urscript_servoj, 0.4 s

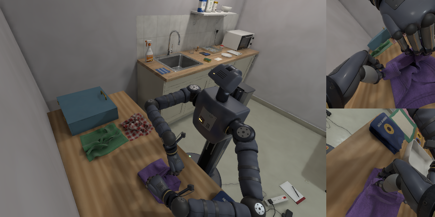R joints 84 5 -83 90 92 -71 -18, 419 134 888, 4 -19 -98, -20 96 -19, 0, tips 15 38 124, 21 54 126, 1 52 125, -13 47 122, -27 49 109. L joints 58 52 -59 88 126 -56 -65, 560 157 888, 10 -45 -89, -18 87 -46, 1, tips 15 -37 125, 22 -54 127, 1 -52 126, -13 -47 122, -27 -49 110. Torso joints 599. Base. Camera 759 486 1690, -42 -66 -62, -88 47 9
servoj([1.4666, 0.0820, -1.4518, 1.5718, 1.6031, -1.2456, -0.3145]) # right
rq_move(255) # right
set_thumb([0.015, 0.038, 0.124]) # right
set_index([0.021, 0.054, 0.126]) # right
set_middle([0.001, 0.052, 0.125]) # right
set_ring([-0.013, 0.047, 0.122]) # right
set_little([-0.027, 0.049, 0.109]) # right
servoj([1.0180, 0.9151, -1.0247, 1.5375, 2.2008, -0.9687, -1.1288]) # left
rq_move(254) # left
set_thumb([0.015, -0.037, 0.125]) # left
set_index([0.022, -0.054, 0.127]) # left
set_middle([0.001, -0.052, 0.126]) # left
set_ring([-0.013, -0.047, 0.122]) # left
set_little([-0.027, -0.049, 0.110]) # left
set_torso([0.599])
set_base([0.000, 0.000, 0.0000])

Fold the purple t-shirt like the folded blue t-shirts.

servoj([1.4493, 0.0443, -1.5018, 1.5338, 1.5778, -1.2102, -0.3160]) # right
rq_move(254) # right
set_thumb([0.022, 0.081, 0.098]) # right
set_index([0.019, 0.027, 0.113]) # right
set_middle([0.005, 0.039, 0.118]) # right
set_ring([-0.013, 0.047, 0.121]) # right
servoj([0.9704, 0.9235, -1.0219, 1.5078, 2.2272, -0.9703, -1.2061]) # left
rq_move(255) # left
set_thumb([0.021, -0.081, 0.098]) # left
set_index([0.019, -0.026, 0.113]) # left
set_middle([0.005, -0.039, 0.119]) # left
set_little([-0.027, -0.048, 0.110]) # left
set_base([0.000, 0.000, -0.0001])
